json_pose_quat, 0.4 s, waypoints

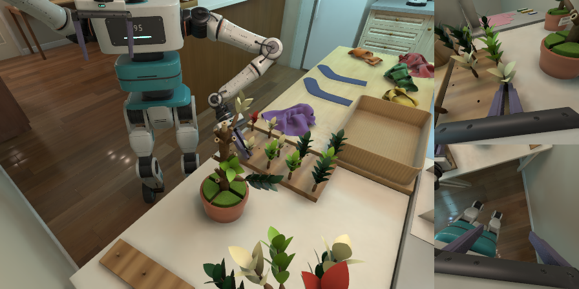R 285 -75 428, -9 -17 -98, 36 -92 12, 128. L 425 388 48, 66 43 -61, 54 -84 0, 11. Base. Camera 1103 203 694, -76 7 -65, 11 99 -2
{"right": {"position": [0.285, -0.075, 0.428], "rotation": [0.074, 0.979, 0.180, -0.060], "gripper": 0.128}, "left": {"position": [0.425, 0.388, 0.048], "rotation": [0.126, -0.862, -0.253, -0.421], "gripper": 0.011}, "base": [0.000, 0.000, 0.000]}

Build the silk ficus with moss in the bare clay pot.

{"left": {"position": [0.427, 0.387, 0.074], "rotation": [0.128, -0.860, -0.252, -0.424], "gripper": 0.000}}
